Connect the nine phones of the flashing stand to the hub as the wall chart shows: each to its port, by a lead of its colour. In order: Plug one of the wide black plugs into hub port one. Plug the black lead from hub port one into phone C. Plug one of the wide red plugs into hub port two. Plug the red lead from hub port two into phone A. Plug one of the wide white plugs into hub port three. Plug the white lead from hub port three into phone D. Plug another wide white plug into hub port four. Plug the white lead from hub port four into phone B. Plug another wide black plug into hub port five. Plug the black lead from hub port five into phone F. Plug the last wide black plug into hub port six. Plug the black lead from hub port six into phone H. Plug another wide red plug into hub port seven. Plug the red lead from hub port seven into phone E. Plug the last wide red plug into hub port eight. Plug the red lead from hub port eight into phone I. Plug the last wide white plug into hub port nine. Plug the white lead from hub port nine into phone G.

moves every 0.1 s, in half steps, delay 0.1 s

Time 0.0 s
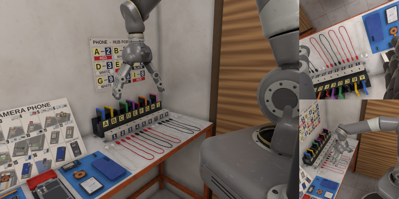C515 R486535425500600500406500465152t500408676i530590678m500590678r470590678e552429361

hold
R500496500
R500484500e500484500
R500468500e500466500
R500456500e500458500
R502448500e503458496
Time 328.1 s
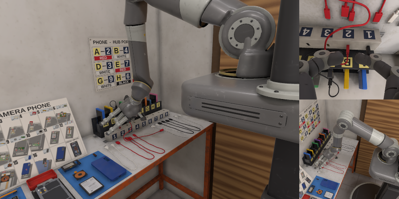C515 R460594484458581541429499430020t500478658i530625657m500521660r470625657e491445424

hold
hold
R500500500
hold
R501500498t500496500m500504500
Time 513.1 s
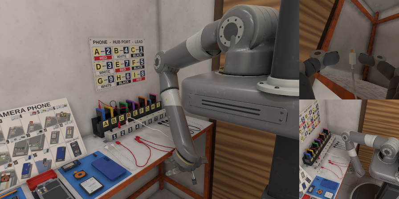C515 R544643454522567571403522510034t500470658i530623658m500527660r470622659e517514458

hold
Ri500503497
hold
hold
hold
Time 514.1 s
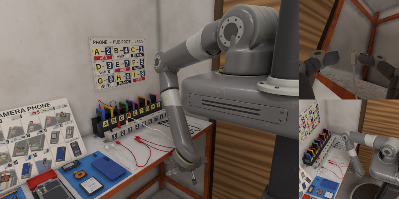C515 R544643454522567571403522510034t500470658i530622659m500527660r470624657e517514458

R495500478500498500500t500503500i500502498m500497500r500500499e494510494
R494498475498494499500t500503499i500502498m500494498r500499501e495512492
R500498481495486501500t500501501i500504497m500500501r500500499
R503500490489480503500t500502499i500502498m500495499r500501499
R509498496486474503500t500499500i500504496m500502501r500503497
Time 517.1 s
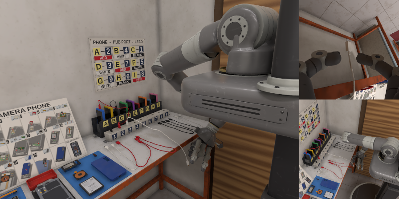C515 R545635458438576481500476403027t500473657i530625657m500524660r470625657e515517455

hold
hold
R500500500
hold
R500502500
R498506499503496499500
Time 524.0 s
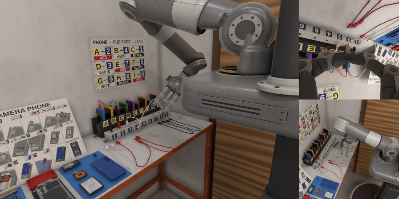C515 R509569483438578510475491404001t500485657i530626656m500509660r470625657e488458431

R434462556505522503500e481472454
R434468556505524503500e482480456
R434472556504524505500e481484458
R433474558504522505500e482494464
R432480559507522504500e479502464
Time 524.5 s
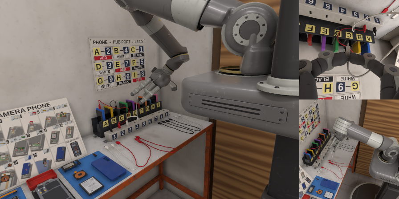C515 R490560499439575526454493411001t500485657i530626656m500509660r470625657e483451419

R429484560506522506500e479508469
R429490560506524506500e480516474
R428498562506524506500e478524478
R429506560506522506500e480530486
R435514557506520506500e482536491
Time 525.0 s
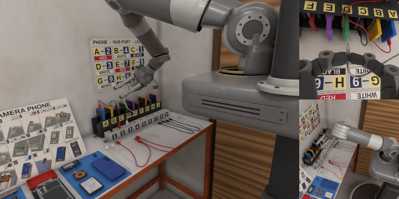C515 R470557517442570542437494423001t500485657i530626656m500509660r470625657e478454412

R442522549506516506500e483542497
R451526543504512505500e486542503
R460530536503508502500
R468534530
R477536523
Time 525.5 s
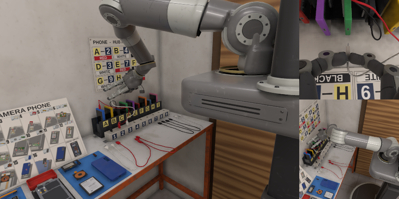C515 R455563529445567550428493431001t500485657i530626656m500509660r470625657e475464412

R485530517
R489524510
R494518506
R498510503
R499504502
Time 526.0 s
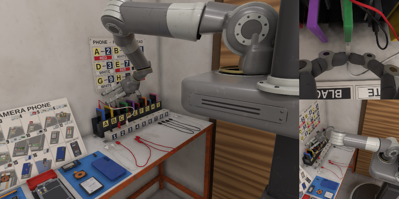C515 R452570533445567551428493431001t500485657i530626656m500509660r470625657e474471416

hold
hold
hold
R502506501
R500512500501500503500
R500514500
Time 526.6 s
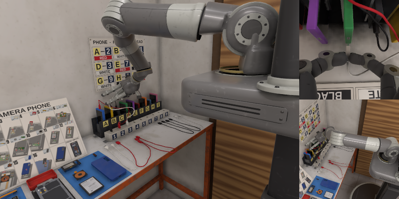C515 R452571533445567551428493431001t500485657i530626656m500509660r470625657e474472416

R500512500
R500508500
hold
R500506500
hold
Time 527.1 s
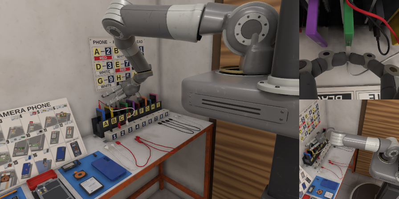C515 R452572533444566551428493431001t500485657i530626656m500509660r470625657e475473417

hold
hold
R499506497
R500506496
R502506497
R503506495
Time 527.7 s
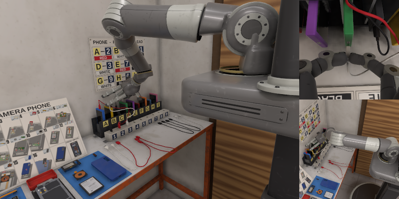C515 R452573533444566551428493431001t500485657i530626656m500509660r470625657e475473417

R503506495
R503506495
R504506493
R504504493e495508492
R505504496e498504496
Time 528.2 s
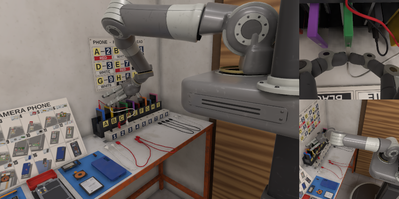C515 R453573532444566551428493431001t500485657i530626656m500509660r470625657e474473416

R501504498e500500500
R499506502
R498506503
R498508503
hold
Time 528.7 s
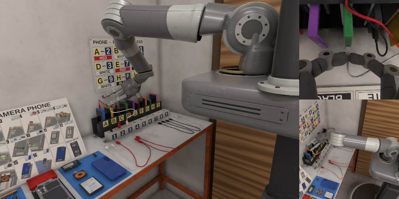C515 R453573532444566551428493431001t500485657i530626656m500509660r470625657e474474416

hold
R497510501
R497512501
R499514502
R499518502
R499520502
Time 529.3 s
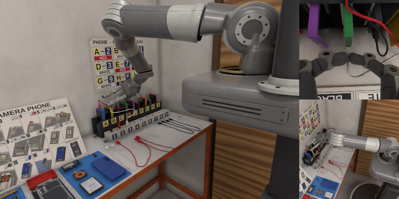C515 R453573532444565551428493431001t500485657i530626656m500509659r470625657e474474416

R497520501
hold
R497520501
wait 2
R499520502498490499500
R499520502498484499500
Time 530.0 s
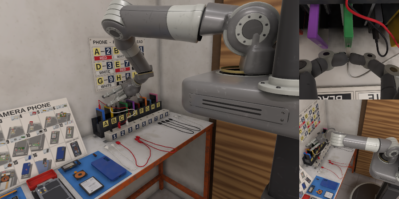C515 R453573532444565551429493430001t500485656i530626656m500510659r470625657e474474416

R497520501498496499500
R497520501498512499500
R496520500499520497500r500503497
R496520500498520499500
R497520501498504499500
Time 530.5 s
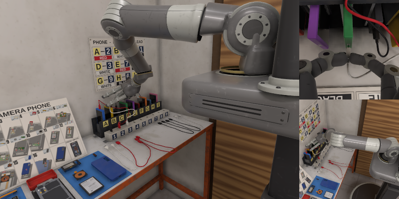C515 R453573532447566554425493434001t500485656i530626656m500510659r470626656e474474415

R499520502498488499500e503518514
Re503518514
R499520502498496499500
hold
hold
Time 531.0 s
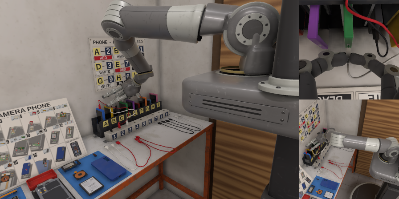C515 R453573532445566551428493431001t500485656i530626656m500510659r470626656e474475416

R497524501
R497526501
hold
hold
hold
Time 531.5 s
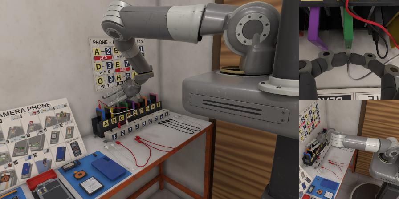C515 R453574532445566551428493431002t500485656i530626656m500510659r470626656e474475416

hold
R495520504500484500500
R497522505500474500500
R495522504498494499500
R495520501498520499500
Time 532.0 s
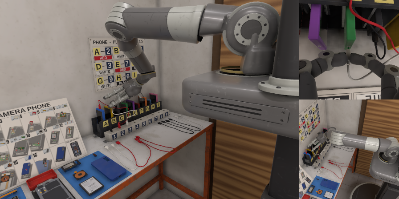C515 R453574532440565546435493424002t500485655i530626656m500511659r470626656e476475420

R493520500498534499500
R495520501498532499500
R496520502498506499500
R498520503500480500500e509516524
R498520503500480500500
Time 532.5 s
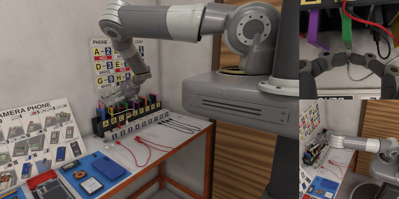C515 R453574532448566554424493435002t500485655i530626656m500510659r470626656e473475413

hold
hold
hold
R496522502
R496524502
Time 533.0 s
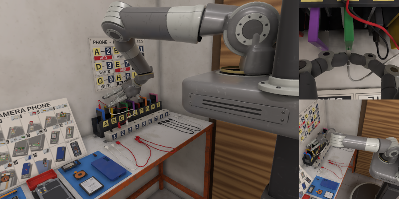C515 R453574532444565551428493431002t500485655i530626656m500510659r470626656e474476416

hold
hold
R495512501t500493503i500498502m500510501r500499501
R495502501t500492504m500511502
R496500502t500491504m500513502
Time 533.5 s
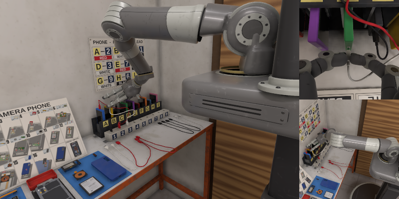C515 R453575532444566551428493431005t500484656i530626656m500512658r470626656e474475416

Rt500495502i500499501m500507501r500499501
Rt500499500m500501500
Rt500501499i500499501m500497500
hold
Rt500501500i500499500
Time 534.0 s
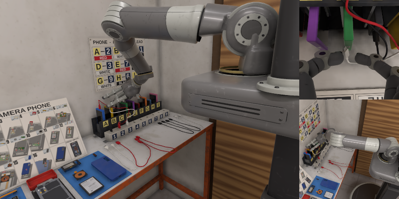C515 R453575532444566551428493431018t500478658i530625657m500520660r470625657e474475416

R500500500t500501500
hold
hold
R504500498t500499500i500503497m500501500
R506498494i500504496
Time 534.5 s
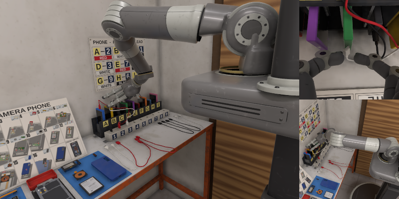C515 R453574532444566551428492431016t500479658i530621660m500519660r470625657e474475416

R513492487i500504495
R521488480i500505494m500501500
R530482474i500505495
R536478468i500503497e496474479
R537476466
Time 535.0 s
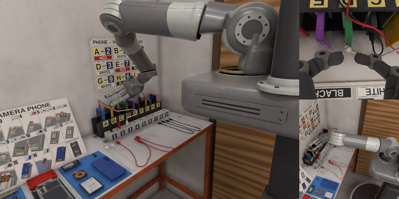C515 R459571527444566551428493431019t500478658i530621660m500520660r470625657e474470414

R534478467
R526484476498500499500i500503497
R515492486i500503497
R506496494i500503497
Ri500503497
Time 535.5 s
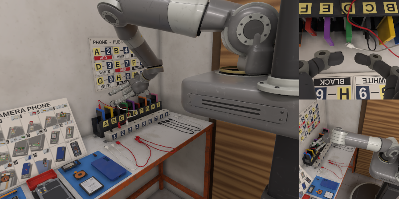C515 R466566520445566551428493431019t500478658i530619662m500520660r470625657e474464410

Ri500506494
hold
hold
hold
hold
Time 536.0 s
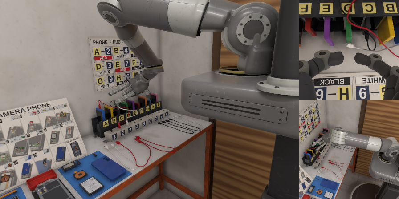C515 R466566520445566551428493431019t500478658i530619662m500520660r470625657e474463410

R504496498t500496500m500504500
R506490494
R508484491t500496500
R511478490
R511476490
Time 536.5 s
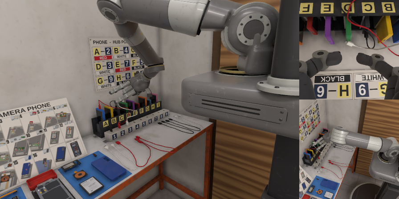C515 R467564518445566551428493431026t500474658i530619662m500524660r470625657e474461409

R511478490e500486488
R507482492
R506490494
R504494498
hold
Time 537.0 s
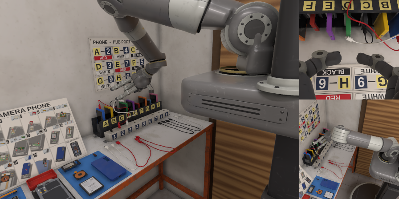C515 R469559516445566551428493431027t500474658i530619662m500524660r470625657e475457407

hold
hold
hold
R499498497499500497500
R498494492496500495500
R498490485492500490500
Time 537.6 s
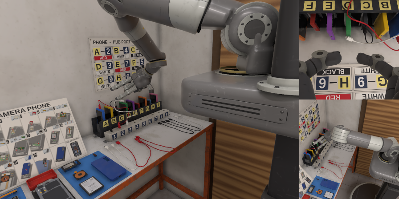C515 R469559516445567550428493431027t500474658i530619662m500524660r470625657e475457406

R496486479489500487500
R495482474487498483500
R494480471485498479500
R494478471485498479500
R495480469485500479500e499484467
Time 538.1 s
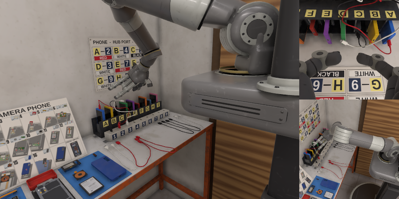C515 R468555510455579542428496430027t500474658i530619662m500524660r470625657e475451399

R495480469483500478500e499488471
R492480470482498480500e500490477
R495482474485498482500
R497484477487500483500
R498490485490500489500
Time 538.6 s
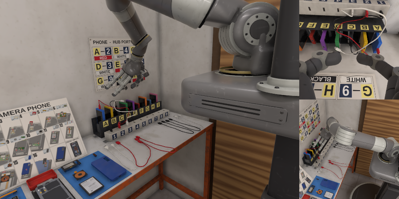C515 R467549501470591529429499430027t500474658i530619662m500524660r470625657e475447391

R499494490494500494500
R500498496498500496500
hold
hold
hold
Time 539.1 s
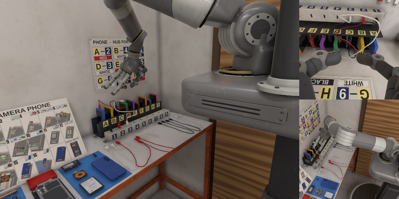C515 R467548498476594525429500430027t500474658i530619662m500524660r470625657e475447390

hold
Re518472513
Re532448524
Re540442526
Re542446527
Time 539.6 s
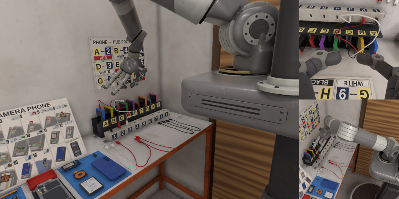C515 R467548498476594525429500430027t500474658i530619662m500524660r470625657e478441392

Re544452528
Re544456528
Re543460530
Re543464530
Re544468531
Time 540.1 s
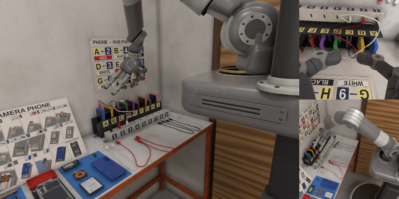C515 R467548498476594525429500430027t500474658i530619662m500524660r470625657e490427400

Re543472530
Re541476529
Re539478528
Re539482528
Re537484527
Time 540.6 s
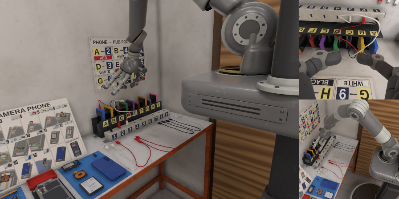C515 R467548498476594525429501430027t500474658i530619662m500524660r470625657e502419408

Re536488526
Re534488525
Re534490525
Re532492524
hold
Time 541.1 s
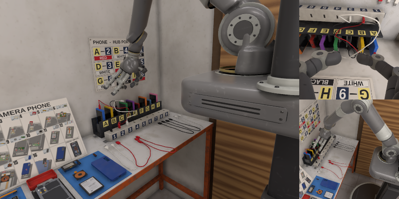C515 R467548498476594525429501430027t500474658i530619662m500524660r470625657e512416415

hold
hold
R498500508500496500500
R493504519501492498500
R489508533500486496500e499520529
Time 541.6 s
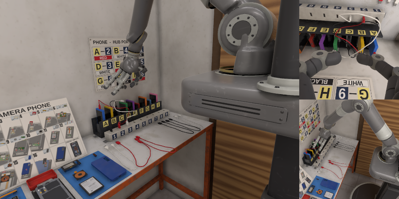C515 R467548500476594525430501428027t500474658i530619662m500524660r470625657e514415417

R482510545500480496500
R478512559503474495500
R476516567505470496500
R474518571505470496500
R474516571503470495500e480558544
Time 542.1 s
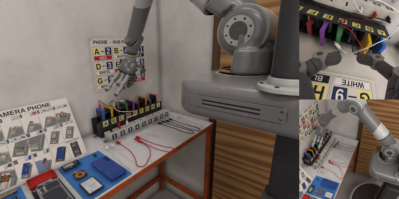C515 R461552515475595521449506414027t500474658i530619662m500524660r470625657e512425428

R476520560505474496500
R477526549504480498500
R485530537504486498500
R487534525503492499500
R489540514502496501500
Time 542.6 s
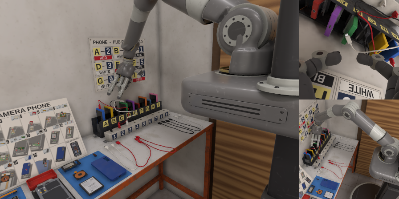C515 R455559529476595518468509406027t500474658i530619662m500524660r470625657e508440439

R490542508
R492536505
R493528503
R495520501
R497512501
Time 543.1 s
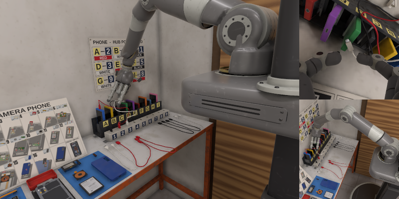C515 R453569531475595518469510405027t500474658i530619662m500524660r470625657e506449443

R500506500
hold
hold
R498504499
R497512501
R496520502
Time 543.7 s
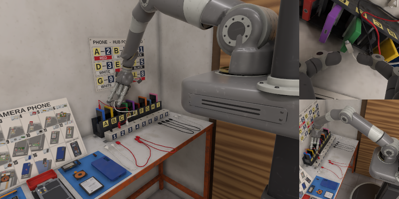C515 R453570531475595518469510406027t500474658i530619662m500524660r470625657e505450444

R495522501
R495522501
R495522501
R495516504
R498510503
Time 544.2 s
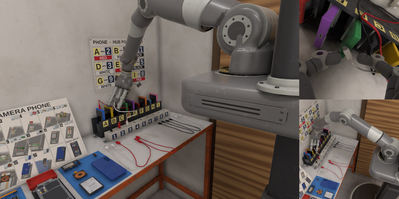C515 R451576531475595518469510406027t500474658i530619662m500524660r470625657e504455445

hold
R500500500
hold
hold
R500502500
R500504500
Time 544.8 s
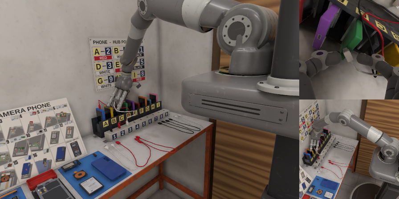C515 R451578532475595518469510406027t500474658i530619662m500524660r470625657e503456446

Re507500504
hold
hold
hold
Rt500506500m500495500
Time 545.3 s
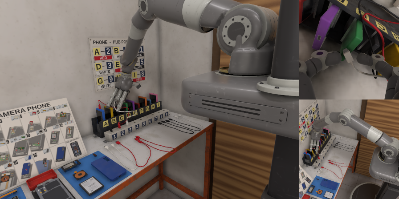C515 R451578532475595518469510406027t500474658i530619662m500524660r470625657e504457446

Rt500507500
Rm500495500
Rt500504500m500495500
Rt500498500m500495500
Rm500495500
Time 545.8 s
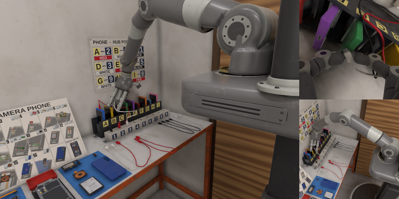C515 R451578532475595518469510406015t500480658i530619662m500518660r470625657e504457446

Rm500494500
Rm500494500
Rm500494500
Rt500504499m500496498
Rt500510496i500503498m500488493r500497503
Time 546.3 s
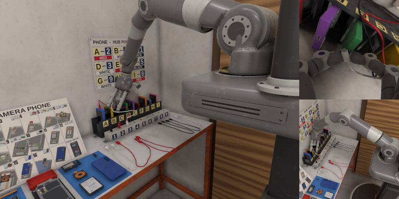C515 R451578532475595518469510406011t500476658i530619662m500511661r470625657e504457446

Rt500516493i500499501m500481487r500493506
Rt500516492i500495504m500478485r500491508
Ri500491507r500492507
Rt500514493i500491506r500492506
R502500501i500493505m500478486r500490507
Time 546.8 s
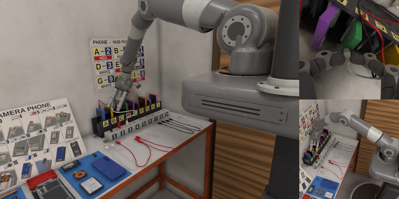C515 R451578532475595518469510405005t500481657i530614666m500510660r470618663e504457446

Ri500495503
Ri500493504r500492506
Ri500506495r500507494
Ri500512491r500512490
Rr500511490
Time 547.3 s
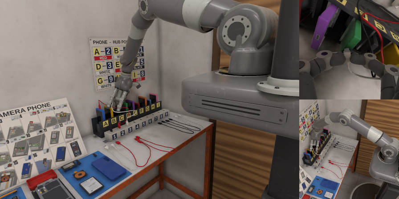C515 R451578532475595518469510405005t500482657i530609669m500510660r470619662e504456446

Ri500512491m500477485r500510491
Ri500509492r500502498
Ri500507494r500499501
Rr500497503
hold
